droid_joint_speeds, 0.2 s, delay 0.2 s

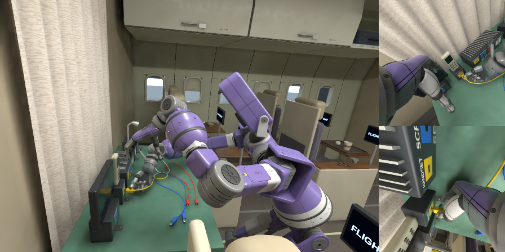R joints 102 16 -64 73 -96 56 -27, 652 119 45, 31 95 -7, -3 -6 -100, 1, tips 14 35 124, 16 57 126, 6 45 63, -10 44 56. L joints 136 45 -67 98 73 -97 48, 575 183 241, 0 0 -100, -100 0 0, 96, tips 15 12 123, 21 -106 124, 4 -106 125, -13 -107 122. Torso joints 309. Base. Camera 390 838 569, 4 -96 -29, -100 -6 6

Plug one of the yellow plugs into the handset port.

[-0.04, 0.00, 0.05, -0.03, 0.06, -0.05, -0.08, 1.00, 0.000, 0.000, 0.000, 0.000, 0.000, 0.000, 0.000, 0.000, 0.000, 0.000, 0.000, 0.000, 0.00, 0.00, 0.00, 0.00, 0.00, 0.00, 0.00, 0.00, 0.000, 0.000, 0.000, 0.000, 0.000, 0.000, 0.000, 0.000, 0.000, 0.000, 0.000, 0.000, 0.000, 0.000, 0.000, 0.00]
